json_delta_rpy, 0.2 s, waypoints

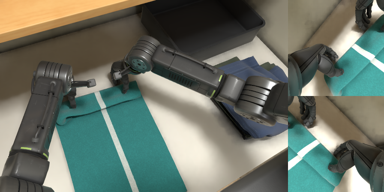R 543 -65 28, -24 8 -97, 97 7 -23, 37, tips 13 14 105, 18 64 105, 4 64 105, -10 65 102, -23 66 92. L 558 84 28, -24 -3 -97, -94 26 23, 37, tips 13 -14 104, 17 -64 105, 3 -64 105, -11 -65 102, -23 -66 92. Base. Camera 130 184 737, 41 -35 -84, -49 -87 13

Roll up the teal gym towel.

{"right": {"position": {"x": 0.6, "y": -0.2, "z": -10.4}, "rotation": {"roll": 0.1, "pitch": 0.3, "yaw": 0.1}, "grip": 0.47, "thumb": {"thumb_x": -0.1, "thumb_y": 0.1, "thumb_z": 0.0}, "index": {"index_x": 0.1, "index_y": 0.2, "index_z": -0.4}, "middle": {"middle_x": 0.0, "middle_y": -0.1, "middle_z": 0.0}, "ring": {"ring_x": -0.7, "ring_y": -0.9, "ring_z": 0.5}, "little": {"little_x": -0.2, "little_y": -0.7, "little_z": -0.7}}, "left": {"position": {"x": 0.4, "y": 0.4, "z": -10.8}, "rotation": {"roll": 0.2, "pitch": 0.2, "yaw": 0.0}, "thumb": {"thumb_x": -1.2, "thumb_y": 0.0, "thumb_z": 0.0}, "index": {"index_x": 0.2, "index_y": -0.5, "index_z": 0.1}, "middle": {"middle_x": -0.1, "middle_y": -0.6, "middle_z": 0.6}, "little": {"little_x": 0.0, "little_y": 0.5, "little_z": 0.6}}, "base": {"forward": 0.2, "left": 0.0, "turn_left": 0.0}}
